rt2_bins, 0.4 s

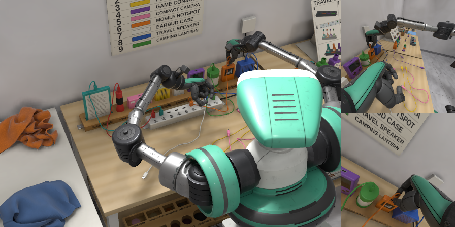R 752 -266 130, 17 6 -98, 98 -6 17, 0, tips 16 38 124, 17 55 126, 6 45 63, -10 43 56, -22 41 51. L 501 -35 170, -60 -36 -71, -50 87 -1, 10, tips 17 -29 106, 17 -65 108, 7 -43 74, -10 -40 66, -22 -39 60. Base. Camera -654 649 1324, 67 -31 -67, -41 -91 1

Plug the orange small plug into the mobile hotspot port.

0 128 128 123 128 128 128 255 128 128 128 128 128 128 128 128 128 128 128 128 128 128 128 128 128 128 128 128 128 227 128 128 128 128 128 128 128 128 128 128 128 128 128 128 128 128 128 128
